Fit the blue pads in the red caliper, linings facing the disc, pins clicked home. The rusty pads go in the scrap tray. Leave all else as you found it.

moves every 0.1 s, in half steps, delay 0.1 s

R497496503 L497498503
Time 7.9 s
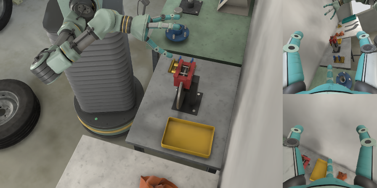C555 R518669434597515482482503402142t500418647i571541647m429541647e402686416 L519685578503508400400492496142t500582647i571459647m429459647e489743651

B500497497
B500488488
B500476475
B499464463
B499454454
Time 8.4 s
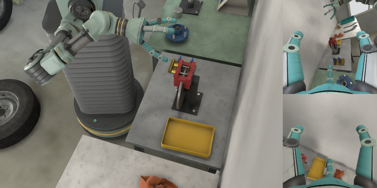C555 R510668421596515476475503403142t500418647i571541647m429541647e393686408 L520686564497507400400491502142t500582647i571459647m429459647e495743636

B498446447
B498441442
R494498503 B497440439
B497442440
B497446445
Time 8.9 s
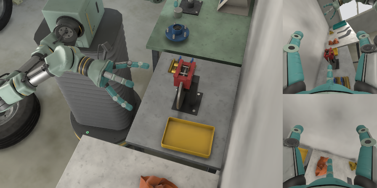C555 R481670374590516459458504409142t500418647i571541647m429541647e367686389 L517685513478508403403491521142t500582647i571459647m429459647e505743597

B498452452
B499461460
B500472471
B500484484
hold
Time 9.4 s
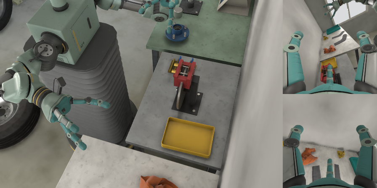C555 R451670343583515446445504417142t500418647i571541647m429541647e338686373 L507685475464508407407492535142t500582647i571459647m429459647e509743556

hold
hold
hold
hold
hold
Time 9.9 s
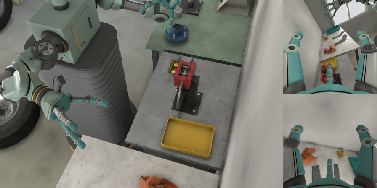C555 R452669345583515446445503417142t500418647i571541647m429541647e337686374 L508685477464508407407491535142t500582647i571459647m429459647e509743555

hold
hold
hold
hold
hold
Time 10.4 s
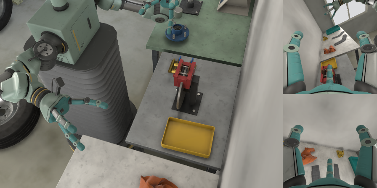C555 R451669345583515446445503417142t500418647i571541647m429541647e337686373 L508685477464508407407491535142t500582647i571459647m429459647e509743555

hold
hold
R499500504 L499500504
R499510504e506514497 L499512504e500514500
R499526504e506532497 L499528504e500530500
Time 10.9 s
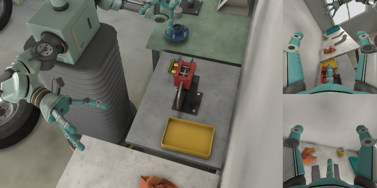C555 R451670345583515446445503417142t500418647i571541647m429541647e337687373 L508686477464508407407492535142t500582647i571459647m429459647e509743555

R499546504e503548497 L499548504e500548500
R497560503e501558499 L499560501e497560500
R497562503e501558499 L499562501e496562501
R497556503e501554499 L497556503e497556500
R499548504e506550497 L499548504e500550500
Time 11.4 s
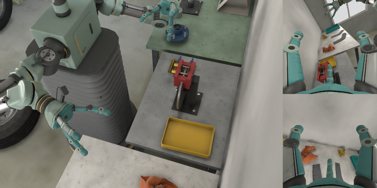C555 R451681345583515446445503417142t500418647i571541647m429541647e337697374 L508698476464508407407491535142t500582647i571459647m429459647e508755556

R499546504e506550497 L499546504e501550499
R499546504e506554497 L499548504e501550499
R499548501e506556497 L499550504e501552499
R499542501e508556494 L497542503e504548496
R497528503e508544494 L499528501e504534496
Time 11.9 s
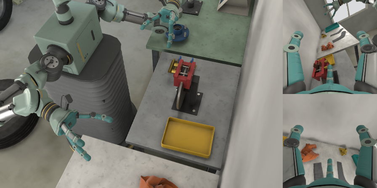C555 R451692345583515446445503417142t500418647i571541647m429541647e337708374 L508708477464508407407491535142t500582647i571459647m429459647e508766556

R499512504
hold
hold
L499500504
L499500504
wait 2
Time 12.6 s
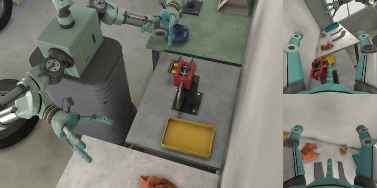C555 R451694345583515446445503417142t500418647i571541647m429541647e338711373 L508710477464508407407491535142t500582647i571459647m429459647e509767555

Le503490528
Le505476558
Le507462582
Le505452586
Le502448586
Le501442579
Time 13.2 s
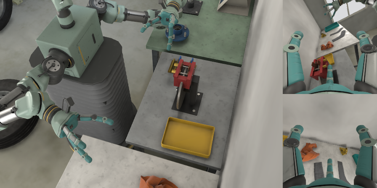C555 R451694345583515446445503417142t500418647i571541647m429541647e338711373 L508710477464508407407492536142t500582647i571459647m429459647e510760570

Le498438576
Le496436569
Le495434562
Le494436555
Le492434551
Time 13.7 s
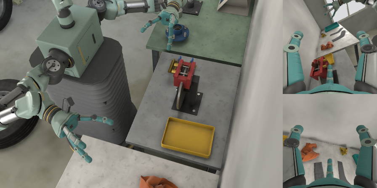C555 R451694345583515446445503417142t500418647i571541647m429541647e338711373 L508710476464508407407492536142t500582647i571459647m429459647e509747584

Le493432541
hold
hold
hold
hold
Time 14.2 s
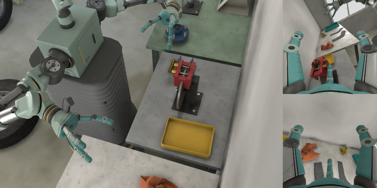C555 R451694345583515446445503417142t500418647i571541647m429541647e338712373 L508710477464508407407492536142t500582647i571459647m429459647e508738590

R501500507500498500500t500502500i499499500m501499500 L500498503501496501500t500498500i498501500m502501500
R506506514501496499500t500510500i492495500m508495500 L499500501504492501500t500490500i491505500m509505500
R516514527504490499500t500512500i490494500m510494500 L499502501509486503500t500488500i490506500m510506500
R527522538504486499500t500511500i491495500m509495500 L499504501514478503500t500489500i490506500m510506500
R537532551507482499500t500507499i491495499m509495499 L499506499520470505500t500492500i491505500m509505500
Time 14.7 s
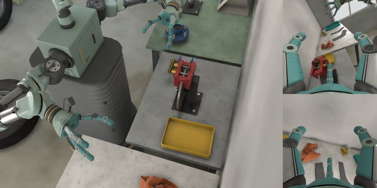C555 R453695346584515448446504416131t500427647i564537647m436537647e338712373 L508710476467510406406490532131t500573647i563463647m437463647e508737591

R544538560508480500500t500506500i491495500m509495500 L500508497521466507500t500494500i490506500m510506500
R546542565511480500500t500505500i491495500m509495500 L500510497523462508500t500495500i490506500m510506500e483424528
R547544566513480501500t500506500i490494500m510494500 L500510497521460510500t500495500i490505500m510505500
R549544567513480504500t500507500i490494500m510494500 L500508497520460511500t500494500i490506500m510506500
R547542569514482506500t500508500i490494500m510494500 L500508497519460513500t500492500i490506500m510506500
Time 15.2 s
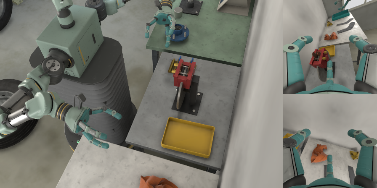C555 R463704359590519462459511409101t500438647i549528647m451528647e345716368 L509713475492524403402482504100t500562647i548472647m452472647e504721598

R546542570516486510500t500508500i490494500m510494500 L499508496519458513500t500491500i490506500m510506500
R545544572517490511500t500508500i490494500m510494500 L499508496519458513500t500491500i490506500m510506500
R543544573519494515500t500508500i490494500m510494500 L499508496517456514500t500491500i490506500m510506500
R539544572519498518500t500508500i489494500m511494500 L501508496514456514500t500492500i489506500m511506500
R533538569520502522500t500511500i489494500m511494500 L501508496513456515500t500489500i489506500m511506500
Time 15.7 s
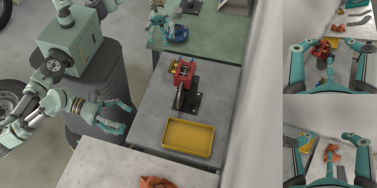C555 R473714374591530472466519408071t500450647i535520647m465520647e365727360 L510716474517537409407475473068t500549647i534481647m466481647e503710596

R528534566519506524500t500512500i489494500m511494500 L500508494511456514500t500488500i489506500m511506500
R525530566520508525500t500512500i489494500m511494500 L500508494509456514500t500488500i489506500m511506500
R523528568517508525500t500512500i495497500m505497500 L497508494507456513500t500487500i495503500m505503500
R526528573517506525500t500512500i495497500m505497500 L497506494507456513500t500487499i495503499m505503499
R532528579516502524500t500512500i496498500m504498500 L497506494506454511500t500487499e508442435
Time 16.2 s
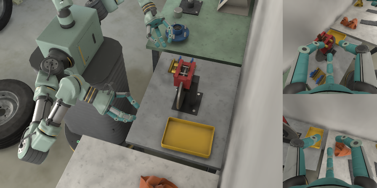C555 R478721386585546474459525412040t500466647i521512647m479512647e388731357 L511718473537546419421469447038t500533647i520488647m480488647e506703588

R538528582513496521500t500503499i494496498m506497498 L497506494503454511500t500493497i488507495m512507495
R539528583510490518500t500512495i482490491m518490491 L497508494502454510500t500498500i499501500m501501500
R540526582509486517500t500503499i497498499m503498499 L496510493500454508500t500495498i493504497m507504497
R542522583507484515500t500512496i489494494m511493494e582482525 L497512492499454507500t500485494i485509491m515509491
R542520580504482513500t500497502i509505504m491505504 L498516490497454506500t500501501i501499501m499500501
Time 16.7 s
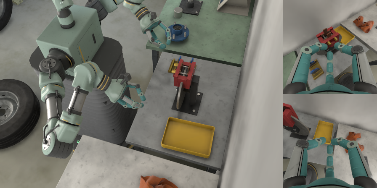C555 R487728404577561482459526413012t500481644i510506643m490506643e414726361 L511721472558552437448465422017t500520645i513492644m487492644e506689570

R542518580503480511500t500498502 L501518487496454504500t500496499i495503498m505503498
R539518575503478508500 L505526483494454503500t500508505i511493506m489493506
R536516569501478507500 L508532480493454499500
R533514560500480506500 L510538476490456496500t500504502e482468390
R529510553499482504500 L511542474490460493500e475466391
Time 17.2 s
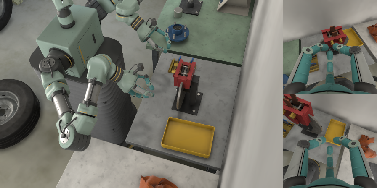C555 R494732418574567493469526409024t500479646i517510646m483510646e426725366 L513725469573552455473461412018t500519646i514492645m486492645e505682554

R526508548500484503500 L514542474490466490500e472470397
R522506541500486503500 L514542477491472489500e471478404
R517504534500488503500 L514538480493478490500e471484415
R514504528499490501500 L513534481494482492500e472488428
R509500523 L510524487496488493500e478490445
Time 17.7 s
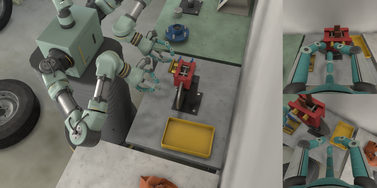C555 R500735428572569502479525405025t500479646i518510646m482510646e435727371 L517735463585544472493456411024t500520646i518490647m482490647e498675530

R506500517500496500500 L506514491497492494500e484494462
L501506499e493498479
Le497502492
hold
hold
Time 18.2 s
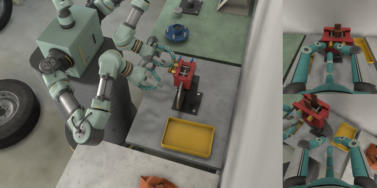C555 R502735430572569504481525405025t500479646i518510646m482510646e436727371 L518738462588541475496455411024t500520646i518490647m482490647e496673525

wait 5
R497496506 L499496504
hold
L497496506
R499496504
hold
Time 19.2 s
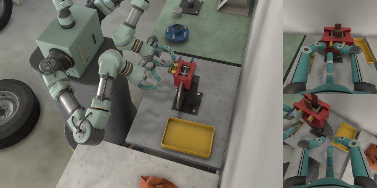C555 R501735430572569504481525405025t500479646i518510646m482510646e436727372 L518738462588541475496455411024t500520646i518490647m482490647e496673526

hold
L507500499
L514504497e504504499
L521508493499502499500e503504497
L523508494e501502499
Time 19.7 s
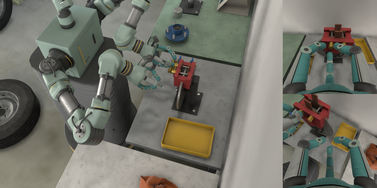C555 R501735431572569504481525405025t500479646i518510646m482510646e436727372 L520739461588541475496455411024t500520646i518490647m482490647e496673525

L518506493
L513504496
hold
hold
L503500503t500502501
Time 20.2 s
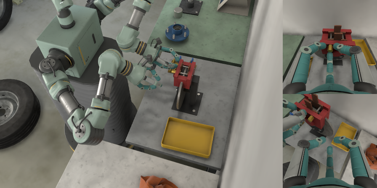C555 R501735431572569504481525405025t500479646i518510646m482510646e436727372 L522739460588540474495454411024t500519646i518490647m482490647e496674525

hold
Lt500497501i495503500m505503500
hold
Lt500497501i495503500m505503500
Lt500496500i495503499
Lt500496500i495503499m501500499
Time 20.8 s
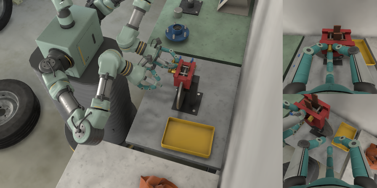C555 R501735430572569504481525405025t500479646i518510646m482510646e436727372 L522739460588540474494454411014t500515646i512493647m486492648e496674525

Lt500496500i495503500m501500499
Lt500496500i499500500
Lt500491495i487508491m516509491
Lt500481488i474515479m529517480
Lt500473481i466520468m537521468
L501500504t500474482
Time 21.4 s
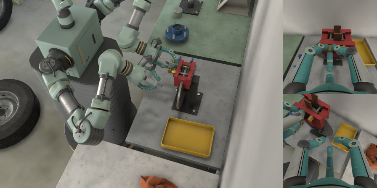C555 R501735430572569504481525405025t500479646i518510646m482510646e436727372 L522740460588540474495454411008t500511645i509495646m487493646e496674525

Li467519470m535520469
Lt500475483m535520470
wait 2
L499500504
L497500506
L494500506
L492500509
L489500509
L486500509
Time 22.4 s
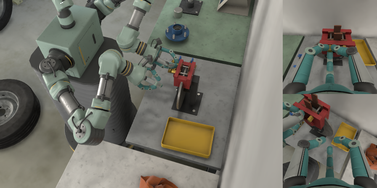C555 R502735430572569504481525405025t500479646i518510646m482510646e436727372 L522740460588540474495454411007t500511645i509495645m488494646e496673525

L485498510
L482498510
L479498510
L487498507e491492494
L492500506e487488493
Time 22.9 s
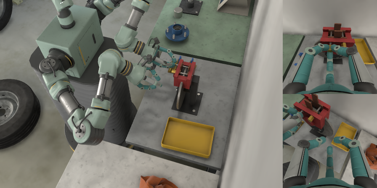C555 R501735431572569504481525405025t500479646i518510646m482510646e436727372 L519740461588540474495454411007t500511645i509495645m489494646e494672524

L492500506e486486492
L486500509
L482498510
L475500512
L472500512
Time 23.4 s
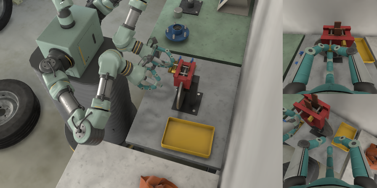C555 R501735431572569504481525405025t500479646i518510646m482510646e436727372 L517740462588540474495454411007t500511645i509496645m489494646e491669522

L469500514
L468500513
L466500514
L468502513
L475502512
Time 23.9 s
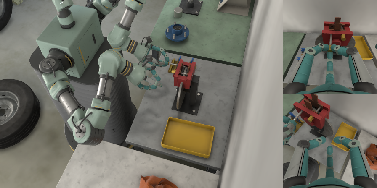C555 R501735431572569504481525405025t500479646i518510646m482510646e436727372 L511740464588540474495454411007t500511645i509495645m489494646e489668520

L483504509
hold
L494502503
Li467517471
hold
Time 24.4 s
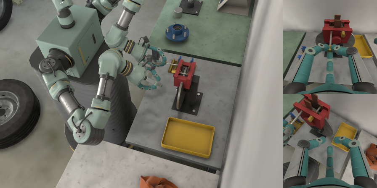C555 R501735431572569504481525405025t500479646i518510646m482510646e436727372 L509741465588540474495454411007t500511645i509495645m488493647e488668518

hold
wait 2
L496500504t500480488i472515478m530517476
L494502506t500485492i478511485m524513483
L492502506t500488494i482509489m520511487
L493502504t500491495i485507491m517510489
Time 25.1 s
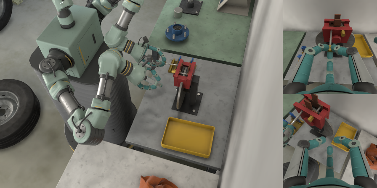C555 R501735431572569504481525405025t500479646i518510646m482510646e436727372 L508741465588540474495454411008t500511645i509495646m488493647e488668518

L496502504t500492496i487506492m515508490
Lt500494497i490504495m511506493
Lt500498499i496501498m504502498
Lt500501500i500499500m500499500
Lt500502500i501499500m499499500
Lt500503500i502498500m498498500
Lt500503500i503498500m497498500
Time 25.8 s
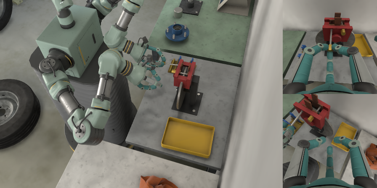C555 R501735431572569504481525405025t500479646i518510646m482510646e436727372 L507742465588540474495454411013t500515646i512494646m486492648e488668517

Lt500509500i509494500m493496499
Li508495500m495497499
Lt500505500
Lt500501501
Lt500500501
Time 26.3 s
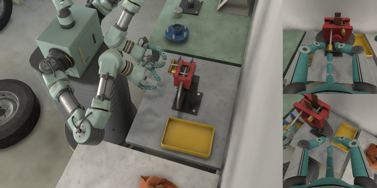C555 R501735431572569504481525405025t500479646i518510646m482510646e436727372 L508742465588540474495454411030t500523646i520488646m480488647e488668517

L499498501
L499500501
hold
L500502503
L493500504501500504500
L486500509503500508500
L479496510503500514500
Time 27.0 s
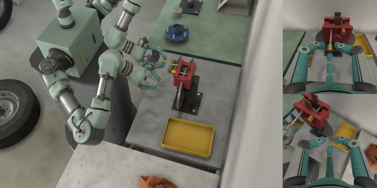C555 R501735430572569504481525405025t500479646i518510646m482510646e436727372 L507743465587541474496455411030t500523647i520488646m480488647e488668518

L478492514504500518500
R500496508501504499500 L485474516506500525500
R503496517503510497500 L496460521512504531500
R509496531506520491500e526472520 L514458534513516527500
R515498545506528489500e537454528 L532468548514530520500
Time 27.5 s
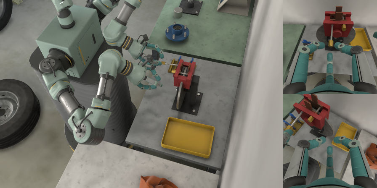C555 R502735432573569502478526406025t500479646i518510646m482510646e438725373 L504739468579556476502459409030t500523647i520488646m480488647e493667532

R520500554507536484500e547436541 L544480560514542511500
R522500561507538482500e551412556 L550486563514546508500
R525500561507540479500e545378566 L549488562514546506500
R523502559505538477500e536350580 L546490556513542504500
R523504554504536476500e531344597 L540490550511538503500
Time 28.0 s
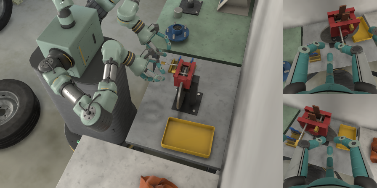C555 R506735441578561488461533414025t500479646i518510646m482510646e446711381 L512736478567565464481468407030t500523647i520488646m480488647e498672559

R523506548504532476500e527354613 L536490543510534501500
R522506541503528477500e524378616 L530492535508528500500
R520506534501522479500e520402614 L523494528506522500500
R517506525500518480500e517428600 L516494518506516500500
R513506518498512484500e512448585 L509496511503510500500
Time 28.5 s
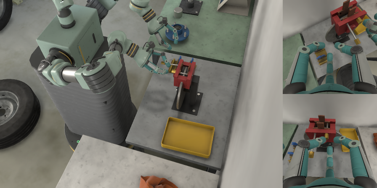C555 R512736451583547470449542425025t500479646i518510646m482510646e453679408 L520735487556569453459474413030t500523647i520488646m480488647e498682583

R509502511500508489500e508468561
R504500507500506492500e506482540
Re504494521
hold
hold
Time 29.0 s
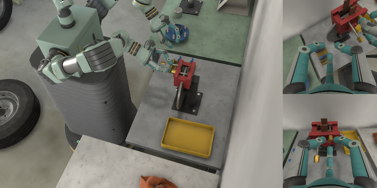C555 R514737454585541465448546428025t500479646i518510646m482510646e453674417 L521735488554569452456475414030t500523647i520488646m480488647e498682584

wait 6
R496498496 L496496496
hold
hold
R497498497 L497498497
hold
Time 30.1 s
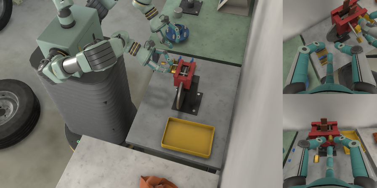C555 R514737453585540465448546428025t500479646i518510646m482510646e453674417 L521735488554569452456475414030t500523647i520488646m480488647e498682584

hold
R504502496e501504499
R513506490e503504497
R520510488e504506496
R522512486e504508496
R520510488e506508497
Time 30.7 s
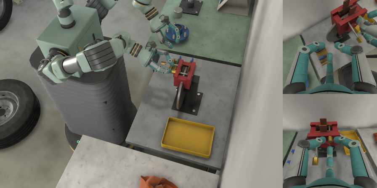C555 R516738452585540465448546428025t500479646i518510646m482510646e454674417 L521735488554569452456475414030t500523647i520488646m480488647e498682584

R514508491e503506497
Re503506497 L496496499
R501502496499500501500
R501500496
Rt500499501
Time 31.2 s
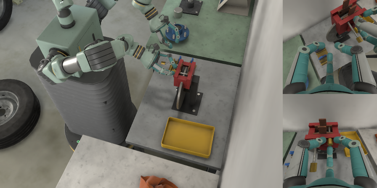C555 R519740451585540465449546427024t500480646i518510646m482510646e454675417 L521735488554569452456475414030t500523647i520488646m480488647e498682584

hold
Rt500502501i497498500m503498500
Rt500503501m504498500
Rt500504500i496498500
Rt500504500i496498500m504498500
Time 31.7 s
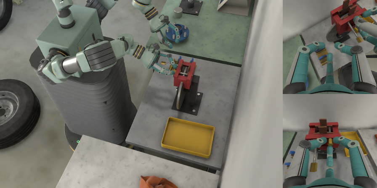C555 R519740451585540466449545427018t500483646i515508646m485508646e454675417 L521735488554569452456475414030t500523647i520488646m480488647e498682584

Rt500504500i496498500m504498500
Ri496498500m504498500
Rt500503501i501500500m499500500
Rt500503498i493496496m507496496
Rt500514492i479488486m521488486
Rt500523484i468482474m532482474
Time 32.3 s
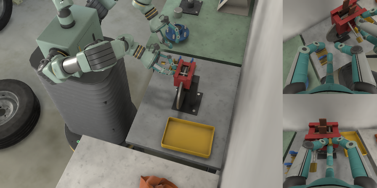C555 R519740451585541465449545427011t500488646i512507646m488507646e454675417 L521735488554569452456475414030t500523647i520488646m480488647e498682584

Rt500526482i466481470m533481470
Rt500525483i467482471m533482471
Ri468482472
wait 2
R496498499
R493498499
R492498500
R487498502
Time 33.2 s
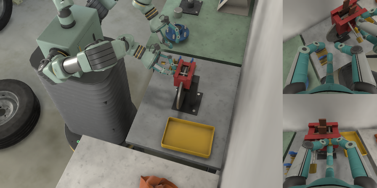C555 R519740451585540465448545427007t500490644i511506645m490506645e454675417 L521735488554569452456475414030t500523647i520488646m480488647e498682584

R484498502
R483498503
R480498503
R479498504
R486498503t500522485i470483475m530483474
